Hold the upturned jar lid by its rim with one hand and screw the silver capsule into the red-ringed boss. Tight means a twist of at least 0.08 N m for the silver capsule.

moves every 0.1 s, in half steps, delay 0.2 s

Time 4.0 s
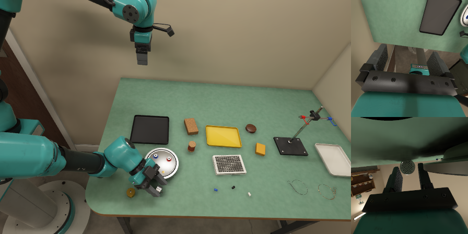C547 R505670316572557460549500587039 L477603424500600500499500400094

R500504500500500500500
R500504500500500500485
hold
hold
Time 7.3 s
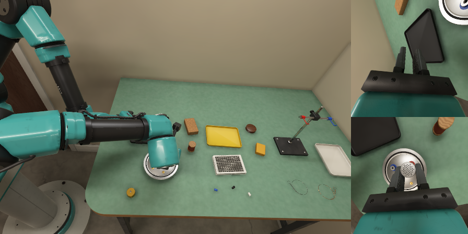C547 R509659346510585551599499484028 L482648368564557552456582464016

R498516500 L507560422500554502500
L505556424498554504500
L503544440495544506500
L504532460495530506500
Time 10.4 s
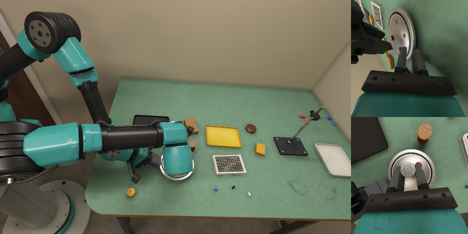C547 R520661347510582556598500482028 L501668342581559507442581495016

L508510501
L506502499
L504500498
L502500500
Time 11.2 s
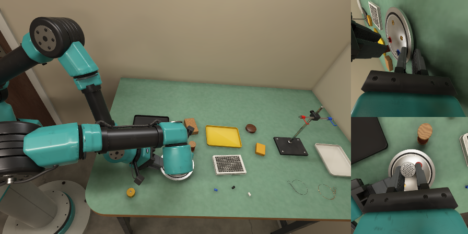C547 R520661347510582556598500482028 L503671342581559507442581495016

L500500500500500500497
hold
L500500500500500500497
hold
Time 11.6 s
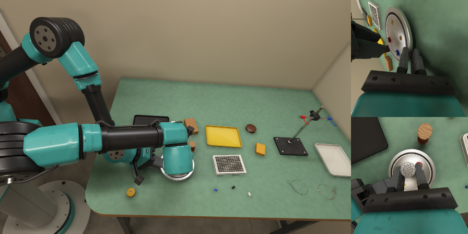C547 R520661347510582556598500482028 L503671342581559507442581495010

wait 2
L500502500
L494504499
L484504501
L470504499
L458504500
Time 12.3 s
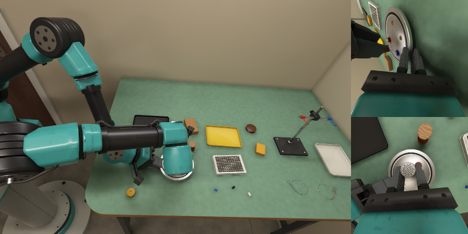C547 R520661347510582556598500482028 L501671342581558507442581495010

L456504500
L464504501
L478504500
L488504501
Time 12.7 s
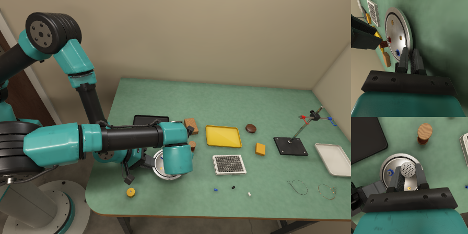C547 R520661347510582556598500482028 L493671342581558507442582495010

hold
hold
hold
R480506500
R464512499
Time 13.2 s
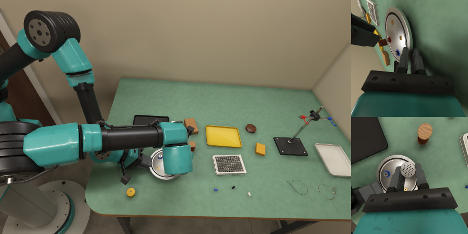C547 R520661347510582556598500482028 L492671342581558507442581495010

R472508499
R490504499
L500506500
hold
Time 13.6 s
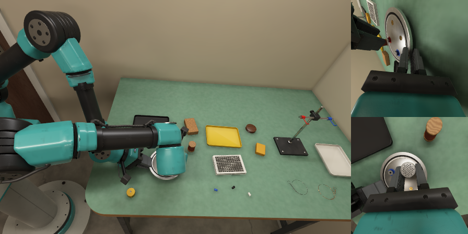C547 R515662347511582556598500482028 L492671342581558507442581495010

hold
L500504500
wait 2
R500508500502500500500
R500514498
R502518498502500500500
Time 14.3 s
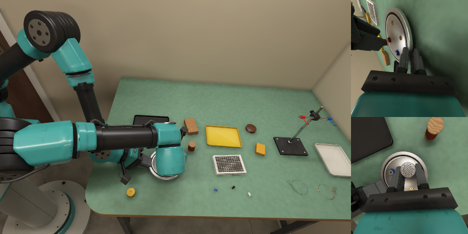C547 R515663347510582556598500482028 L492671342581558507442581495010

R502514500
R500508500
hold
hold
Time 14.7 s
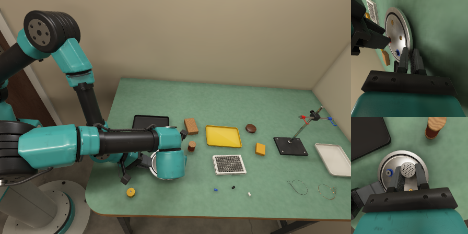C547 R515666347510581557598500482028 L492671342581558507442581495010

R500502500 L500506500
R500506500
R500510500
R500510500 L500504500
R500506498
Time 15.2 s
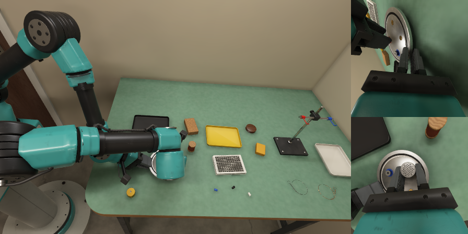C547 R515667347510581557598500482028 L492671342581558507442581495010

R500500500
hold
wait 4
R500500500500516500500
R498500500500530500500
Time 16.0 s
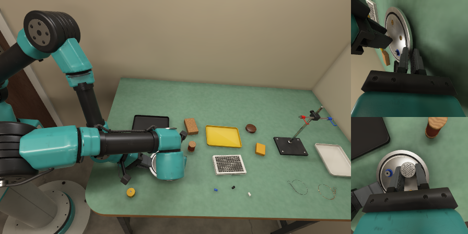C547 R515667347510581557598500482028 L492671342581558507442581495010

R498500500500534500500
R498500500500534500500
R498500502500534500500
R498500502500534500500 L500506502
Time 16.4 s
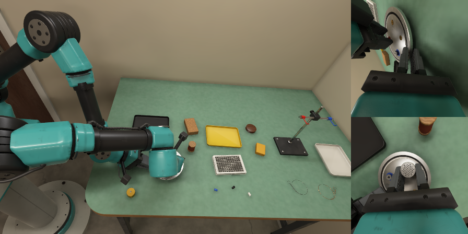C547 R515667347524581553591500459028 L492671342581558507442581495010

R498500500500534500500
R498500502500532500511
R500500502500520502500
L500504500
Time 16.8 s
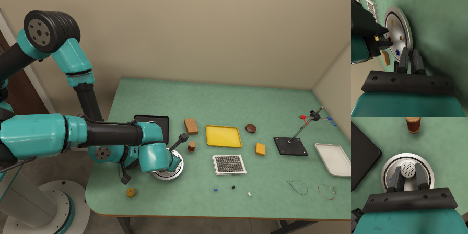C547 R514667347537581546578500437030 L492671342581558507442581495010

hold
hold
R500500500494500503500
R500500500487500511500
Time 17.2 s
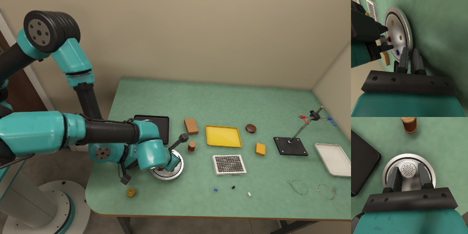C547 R514667347538581545576500435039 L492671342581558507442581495010

R502498502478500518500
R504498502472500524500
R504498502467500527500
R504498502465500527500
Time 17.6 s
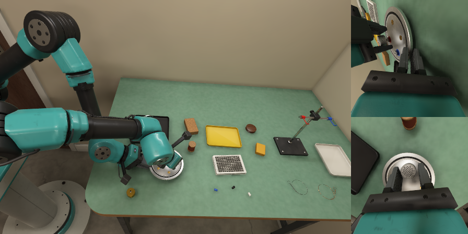C547 R515667347527591532576500435039 L492671342581558507442581495010

R504500504465500527500
R504502504467500527500
R502502500476500520500
R500500502483500514500
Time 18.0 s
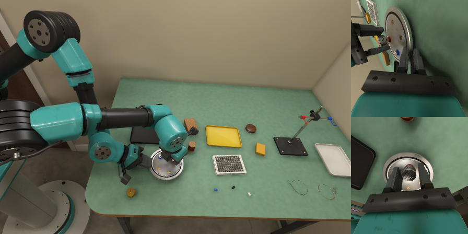C547 R516666348507599508576500435039 L492671342581558507442581495010

hold
hold
hold
hold
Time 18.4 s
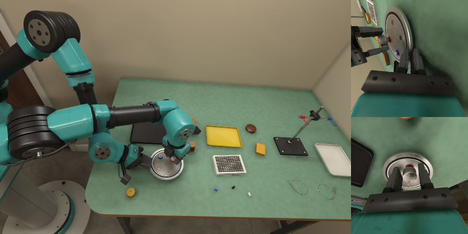C547 R515666348501600500576500435039 L492671342581558507442581495010

hold
L500506502
hold
L500504502
hold
hold
R500500498500500500496
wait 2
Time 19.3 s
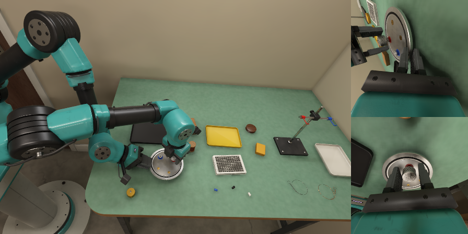C547 R515666348501600500576500435037 L492671342581558507442581495010

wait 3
R498498500500500500497
R496498500500506500491
R498498500500542500500
R498500500500580500500 L500506502
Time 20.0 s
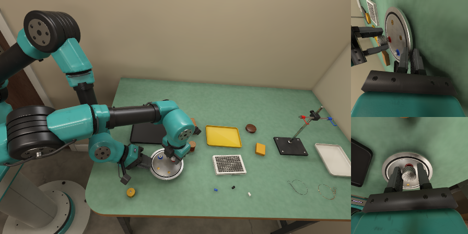C547 R515666348501600500576500435029 L492671342581558506442581496010

R498500500500596500500
R500500500500598502497 L500504502
R500500500502598502500
R500500500502600500500
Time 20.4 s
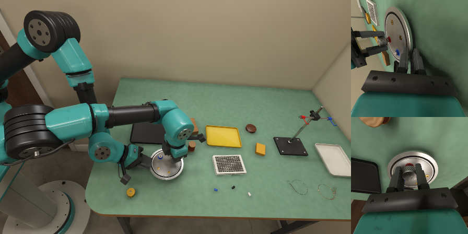C547 R515666348501600500536500407029 L492671342581558506442581496010

R500500500500600500500
R500500500500600500500
R500500500500598500500
R500500498500600500500
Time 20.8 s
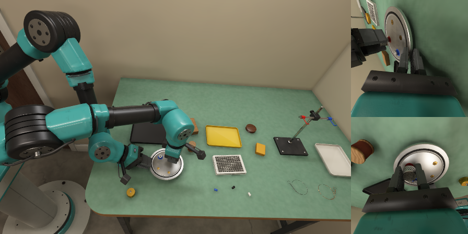C547 R515666348501600500455501411029 L492671342581558506442581496010

R498500498500600500500 L500506500
R498500500500600500500
R498500500500600502500
R500502500502586502506 L502506502
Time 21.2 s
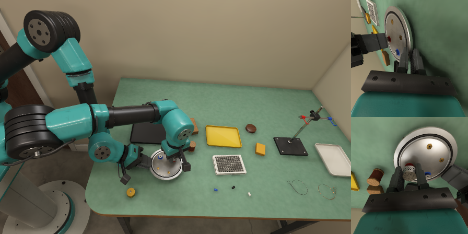C547 R515666348501600501410501456029 L492671342581558506442581496010

R498502500500516502500
R498500500500438500500 L502504502
R500500500500400500500
R500500498500394500500
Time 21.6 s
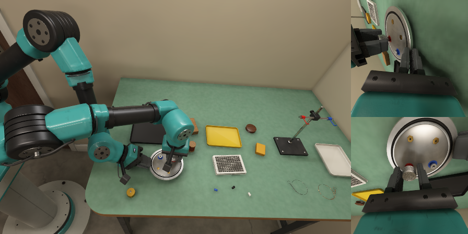C547 R515666348501600501400501496035 L491671342581558507442581495006

R500502500500408500500
R500500500500450500500
hold
R500500500500498500500
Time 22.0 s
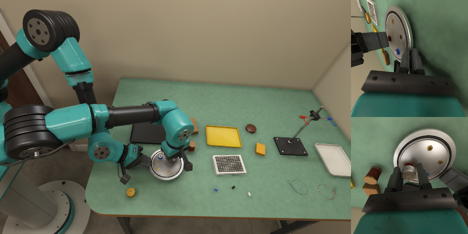C547 R515666348501600501426501433035 L491670342581558507442581495006

hold
hold
L502504500500500502510
hold
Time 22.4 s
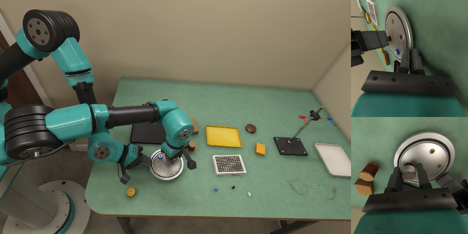C547 R515666348500600501428501431035 L491670342581558507442581495006

hold
hold
L502500500
L504502498
